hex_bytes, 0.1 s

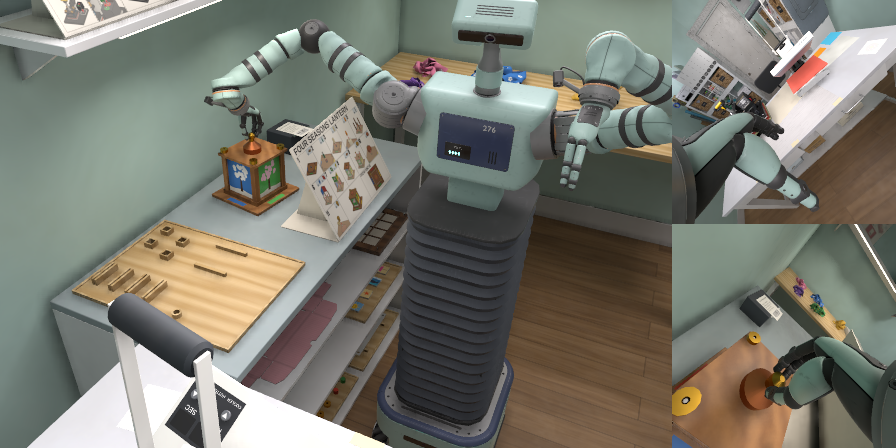R -257 824 1739, 0 100 0, 60 0 80, 19, tips 14 23 105, 20 54 105, 5 54 105. L 412 524 963, 0 100 0, 44 0 90, 81, tips 13 10 103, 18 -89 104, 3 -90 105. Base. Camera 1036, 0 55 83, 100 0 0

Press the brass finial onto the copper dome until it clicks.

800800800800800800B358007E28007F681A802800825802800800800800800800000800800800800800800800800800800800800
